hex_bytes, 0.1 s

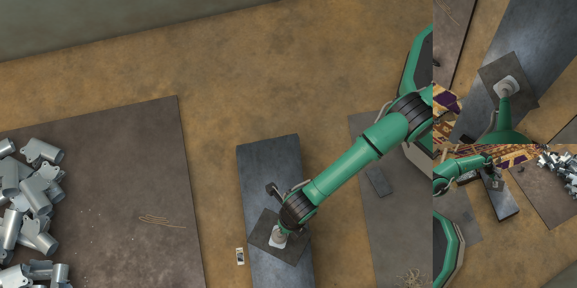R -35 1504 356, -22 97 -3, 76 20 61, 40. Camera 1598, -13 91 39, 99 14 0

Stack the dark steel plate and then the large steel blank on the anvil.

8037F07F3800800800000
